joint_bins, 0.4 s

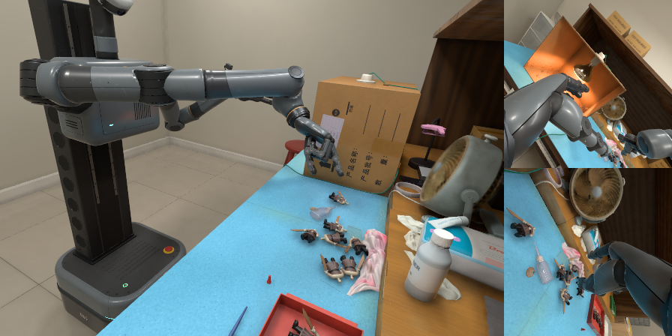R joints 99 2 -69 24 -142 76 -147, 743 50 139, 15 -52 -84, 99 6 14, 17, tips 24 42 123, 30 110 122, 6 40 64, -13 37 59. L joints -27 34 45 138 -112 42 -100, 452 340 257, 77 -64 -9, -64 -77 3, 96, tips 17 13 122, 29 -106 124, 6 -107 125, -18 -107 121. Torso joints 430. Camera 874 -622 414, -39 83 -40, 89 45 8

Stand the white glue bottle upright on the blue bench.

128 128 129 127 127 128 128 44 128 128 128 128 128 128 128 128 128 128 128 128 128 127 128 129 128 128 128 255 128 128 128 128 128 128 128 128 128 128 128 128 101
